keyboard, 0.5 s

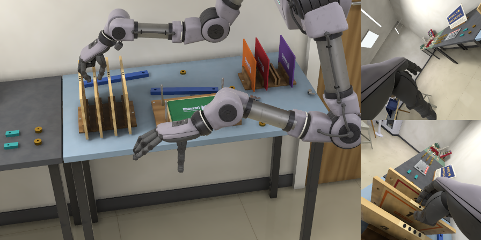R -332 1086 1756, -1 100 0, -99 -1 -16, 21, tips 15 29 124, 22 65 125, 5 65 125, -11 40 66, -27 37 60. L -82 967 1156, -39 89 -26, 92 36 -14, 96, tips 15 12 123, 26 -105 124, 5 -106 125, -16 -106 122, -40 -102 103. Base. Camera 1264, -2 59 81, 100 3 0

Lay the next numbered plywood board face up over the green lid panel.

R> f13 x15 thumb 0 7 1 index -2 -10 0 middle 0 -9 0
